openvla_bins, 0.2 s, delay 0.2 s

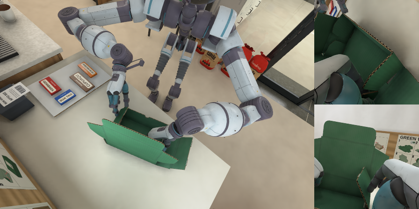R -166 18 714, 8 89 45, -33 45 -83, 43, tips 22 15 153, 21 101 154, 9 54 93. L 3 218 705, -7 88 47, 93 23 -30, 0, tips 23 -46 153, 25 -64 154, 9 -56 79. Base. Camera 740, 16 -50 -85

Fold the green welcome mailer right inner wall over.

126 133 128 152 130 138 90 128 128 128 128 128 128 128 128 128 128 128 128 128 128 128 0 128 128 128 128 128 128 128 128 128 128 128 128
